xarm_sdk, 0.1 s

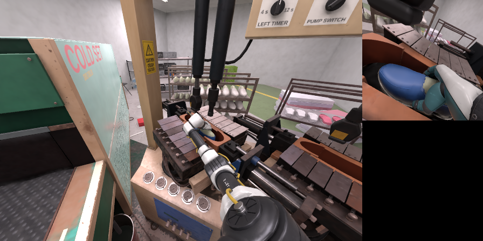R 487 -679 1023, 24 -13 -96, -16 -98 9, 63, tips 16 8 124, 20 88 125, 4 84 125, -13 84 121, -27 89 109. Base. Head -43 31. Camera 58 -68 1574, 62 -58 -53, -68 -73 0
arm.set_servo_cartesian([486.5, -679.3, 1023.5, 174.6, -14.7, -7.6])
arm.set_gripper_position(562)
arm.move_thumb(16.1, 7.7, 124.3)
arm.move_index(20.5, 88.0, 125.4)
arm.move_middle(3.5, 84.2, 124.8)
arm.move_ring(-12.5, 83.5, 121.4)
arm.move_little(-27.3, 88.6, 109.4)
base.move(0.0, 0.0, 0.0)
head.move(-43.0, 31.5)

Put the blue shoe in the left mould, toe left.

arm.set_servo_cartesian([486.1, -678.9, 1021.0, 174.7, -14.7, -7.7])
arm.set_gripper_position(430)
arm.move_thumb(18.1, 32.7, 120.3)
arm.move_index(20.5, 75.5, 124.9)
arm.move_middle(4.1, 76.7, 123.3)
arm.move_ring(-12.5, 80.0, 121.4)
arm.move_little(-27.8, 87.8, 109.7)
base.move(0.1, 0.0, 0.0)
head.move(-42.8, 31.5)
